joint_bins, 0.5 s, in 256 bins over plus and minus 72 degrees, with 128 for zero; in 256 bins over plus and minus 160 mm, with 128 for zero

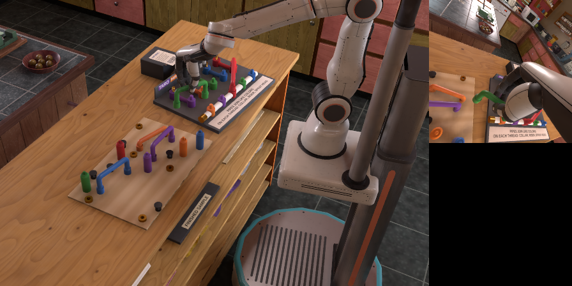R joints -11 -9 124 -55 56 61, 543 2 203, 1 0 -100, 75 -66 1, 10, tips 21 50 176, 33 82 178, 9 81 178, -14 61 80, -31 60 72. Torso joints 511. Base. Camera 160 1437 1234, 15 -74 -65, -97 -23 5

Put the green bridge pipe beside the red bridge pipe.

153 123 134 129 123 127 0 128 128 128 128 128 128 128 128 128 128 128 128 128 128 128 128 128 128 128
